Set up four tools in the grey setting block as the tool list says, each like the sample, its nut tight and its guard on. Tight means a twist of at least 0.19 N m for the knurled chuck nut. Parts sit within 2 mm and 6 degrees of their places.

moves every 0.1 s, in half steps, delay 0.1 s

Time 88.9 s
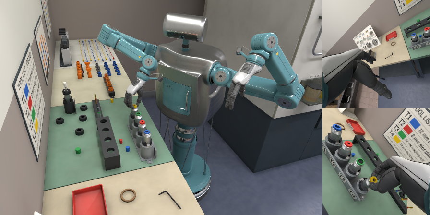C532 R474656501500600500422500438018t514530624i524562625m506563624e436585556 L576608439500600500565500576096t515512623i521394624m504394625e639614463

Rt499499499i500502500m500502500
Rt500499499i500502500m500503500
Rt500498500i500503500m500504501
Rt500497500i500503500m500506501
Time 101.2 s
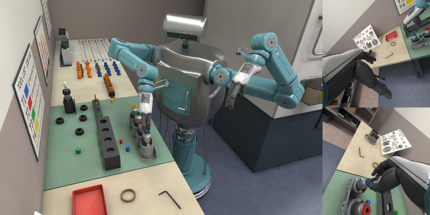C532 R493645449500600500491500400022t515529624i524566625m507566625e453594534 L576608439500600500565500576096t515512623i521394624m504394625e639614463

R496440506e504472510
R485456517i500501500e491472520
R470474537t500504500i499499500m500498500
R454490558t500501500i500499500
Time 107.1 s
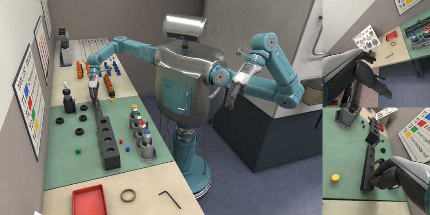C532 R410674555499600500491500400000t515540624i524554626m507553625e438623645 L576608439500600500565500576096t515512623i521394624m504394625e640614463

R502436498
R510430488
R521434475
R538440456
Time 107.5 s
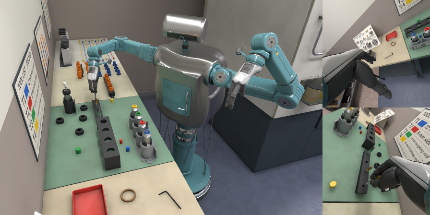C532 R412662553499600500491500400000t515540624i524554626m507553625e437621643 L576608439500600500565500576096t515512623i521394624m504394625e640614463

R553444440
R563450429
R567456423500498498500
R569462421
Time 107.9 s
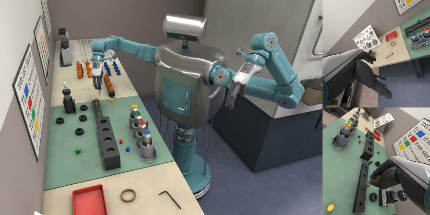C532 R426650536500600500492500400000t515540624i524554626m507553625e429617633 L576608439500600500565500576096t515512623i521394624m504394625e640614463

R569468421e459466418
R571470419e464462412
R571474419500498500500e468460405
R571478419e478460399
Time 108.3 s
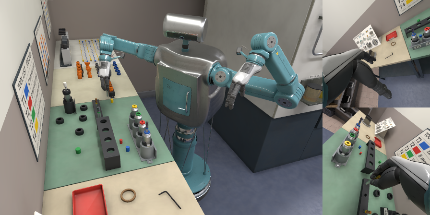C532 R439645521500600501493501400000t515540624i524554626m507553625e421610614 L576608439500600500565500576096t515512623i521394624m504394625e640614463

R571478417e486458393
R573478417e494460392
R573480417498498500500e505462390
R573482417e512466392
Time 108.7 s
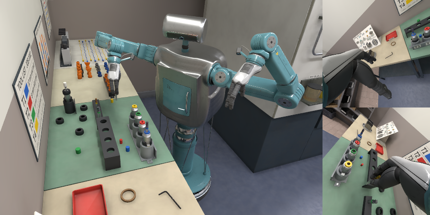C532 R456640502500600501493501400000t515540624i524554626m507553625e420601591 L576608439500600500565500576096t515512623i521394624m504394625e640614463

R571486419e522466395
R571488419
R573490417498498500500
R573494417
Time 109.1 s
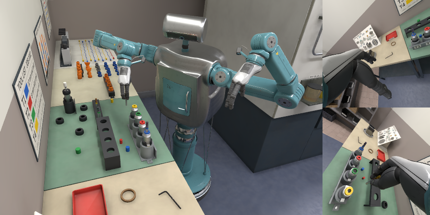C532 R470637486500600501494501400000t515540624i524554626m507553625e426595568 L576608439500600500565500576096t515512623i521394624m504394625e640614463

R571496417
R567500423e553488416
R561506432498498500500e551492430
R542518452
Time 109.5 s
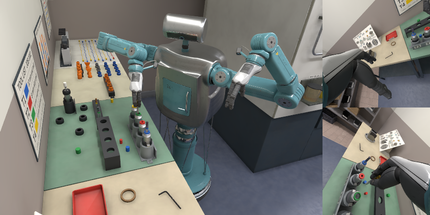C532 R484637470500600501495501400000t515540624i524554626m507553625e437593550 L576608439500600500565500576096t515512623i521394624m504394625e640614463

R523526471
R511520486
R504512496
hold
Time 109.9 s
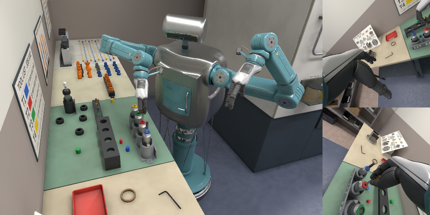C532 R488642466500600500495500400000t515540624i524554626m507553625e439595545 L576608439500600500565500576096t515512623i521394624m504394625e640614463

hold
hold
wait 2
R496504500
R494510500
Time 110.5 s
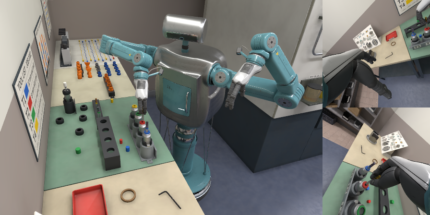C532 R487642466500600500495500400000t515540624i524554626m507553625e439595546 L576608439500600500565500576096t515512623i521394624m504394625e639614463

R496514502
R498516502
R500510500
hold
